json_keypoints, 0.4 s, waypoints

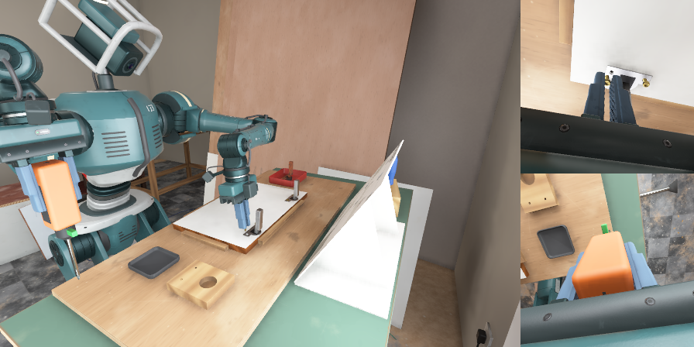R 312 -289 254, 13 0 -99, 0 -100 0, 42. L 433 67 72, 15 -2 -99, 0 100 -2, 8. Base. Camera 805 -474 430, -48 82 -32, 86 51 -1
{"right": {"points": [297.2, -289.4, 373.4, 312.5, -258.4, 254.4, 312.2, -320.3, 254.3]}, "left": {"points": [415.2, 69.2, 190.6, 432.7, 80.8, 71.7, 432.6, 53.0, 72.2]}, "base": [0.0, 0.0, 0.000]}

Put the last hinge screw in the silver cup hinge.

{"right": {"points": [297.1, -289.5, 374.5, 312.4, -263.3, 255.5, 312.2, -315.6, 255.5]}, "left": {"points": [416.2, 74.1, 189.3, 433.7, 82.1, 70.4, 433.6, 62.1, 70.7]}, "base": [0.0, -0.1, 0.000]}
